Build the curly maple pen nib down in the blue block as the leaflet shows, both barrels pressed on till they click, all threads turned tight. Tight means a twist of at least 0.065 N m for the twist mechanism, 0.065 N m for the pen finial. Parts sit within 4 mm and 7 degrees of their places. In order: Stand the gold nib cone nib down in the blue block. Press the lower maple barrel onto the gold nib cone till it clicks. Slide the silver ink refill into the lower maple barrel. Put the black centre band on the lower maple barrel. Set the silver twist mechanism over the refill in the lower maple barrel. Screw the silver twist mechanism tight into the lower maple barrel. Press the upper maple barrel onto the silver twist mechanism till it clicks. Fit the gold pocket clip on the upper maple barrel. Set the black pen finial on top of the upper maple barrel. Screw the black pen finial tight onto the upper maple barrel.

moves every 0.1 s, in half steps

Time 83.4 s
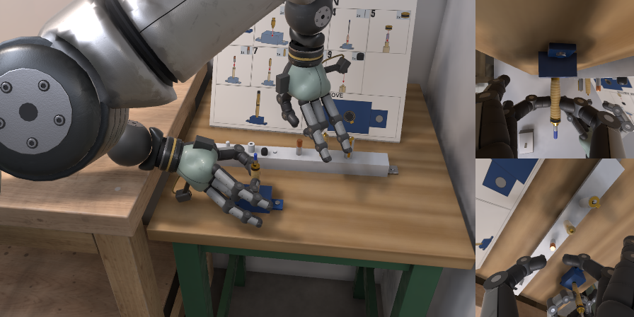C537 R528624433500600500551500414022t500479629i523602630m500519631r477601631e532512368 L506632407592538501503491600007t500514628i523423645m500489630r477423645e365585404

R498498499
hold
hold
R498516499
R498532501
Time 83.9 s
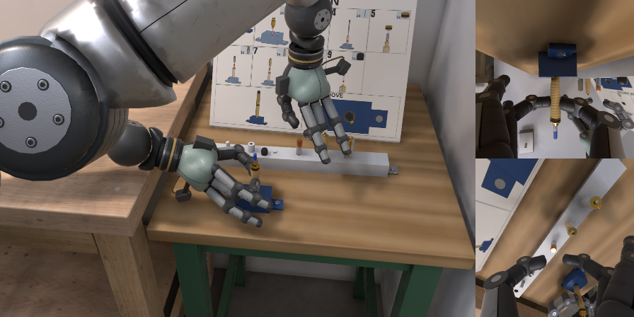C537 R528626433500600501551501414022t500479629i523602630m500519631r477601631e532513368 L506632407592538501503491600007t500514628i523423645m500489630r477423645e365585404

R500536500
R498532499
R497518497
hold
hold
